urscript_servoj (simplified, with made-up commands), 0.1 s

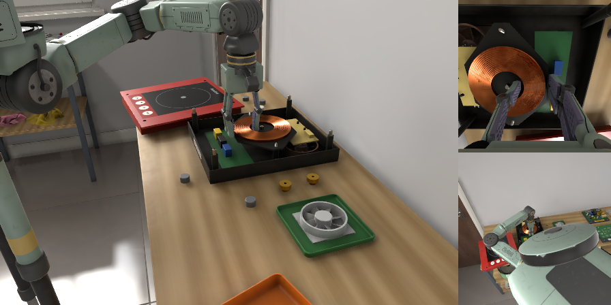R joints -23 100 81 112 78 94 30, 596 -255 63, 0 0 -100, -86 50 0, 52. Torso joints 611. Base. Camera 15 -794 441, 61 62 -50, 70 -72 -3
servoj([-0.3957, 1.7427, 1.4223, 1.9565, 1.3527, 1.6391, 0.5165])
rq_move(145)
set_torso([0.611])
set_base([0.000, 0.000, 0.0000])

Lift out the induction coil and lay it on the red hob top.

rq_move(196)
